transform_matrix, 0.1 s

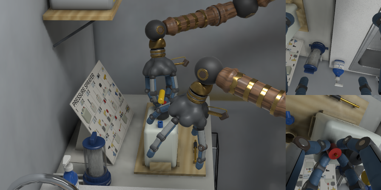R 619 230 208, -23 23 -95, 2 97 23, 27, tips 0 -23 179, 24 -1 179, 0 24 180, -23 1 179. L 403 543 268, 36 4 -93, -91 23 -35, 195, tips 0 110 179, 110 0 179, 0 -110 179, -110 0 179. Base. Camera -191 1672 1084, 47 -76 -45, -86 -52 -3
right matrix: -0.974 0.019 -0.227 0.619 -0.034 0.974 0.225 0.230 0.225 0.227 -0.948 0.208; gripper: 0.027; thumb: 0.000 -0.023 0.179; index: 0.024 -0.001 0.179; middle: 0.000 0.024 0.180; ring: -0.023 0.001 0.179
left matrix: -0.197 -0.910 0.364 0.403 -0.972 0.229 0.045 0.543 -0.124 -0.345 -0.930 0.268; gripper: 0.195; thumb: 0.000 0.110 0.179; index: 0.110 0.000 0.179; middle: 0.000 -0.110 0.179; ring: -0.110 0.000 0.179
base: 0.000 0.000 0.000

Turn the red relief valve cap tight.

right matrix: -0.939 0.310 -0.147 0.618 0.259 0.921 0.290 0.230 0.225 0.234 -0.946 0.207; gripper: 0.012; thumb: 0.000 -0.016 0.175; index: 0.011 0.000 0.172; middle: 0.000 0.010 0.173; ring: -0.010 0.000 0.172
